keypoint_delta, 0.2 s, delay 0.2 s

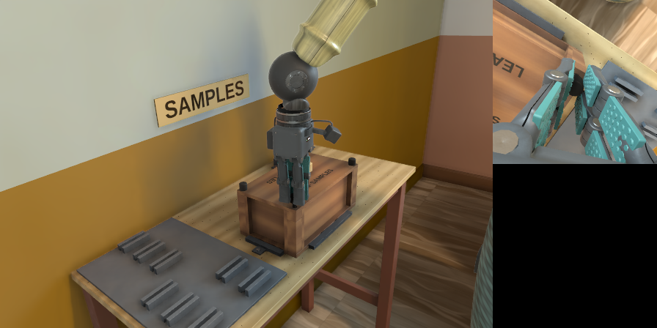R 73 362 675, -1 100 0, -44 0 -90, 13. Camera 507, -2 40 92, 100 6 0

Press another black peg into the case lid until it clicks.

R500519500497500495503501506
